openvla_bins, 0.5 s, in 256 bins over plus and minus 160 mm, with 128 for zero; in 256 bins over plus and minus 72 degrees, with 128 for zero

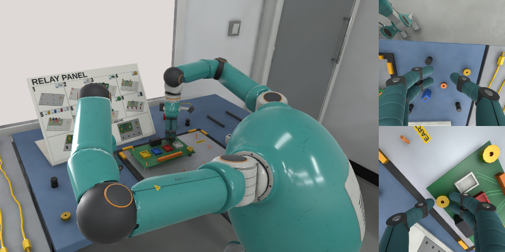R -73 35 1175, -8 89 46, 3 46 -89, 26, tips 0 -22 146, 12 21 147, -12 21 147. L -232 145 784, -9 88 47, -81 21 -54, 29, tips 0 24 145, 12 -23 146, -12 -22 146. Base. Camera 623, 8 -89 -46

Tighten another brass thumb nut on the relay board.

128 130 129 133 74 100 29 128 133 127 128 125 128 128 123 128 128 128 128 128 128 128 59 128 128 128 128 128 128 128 128 128 128 128 128
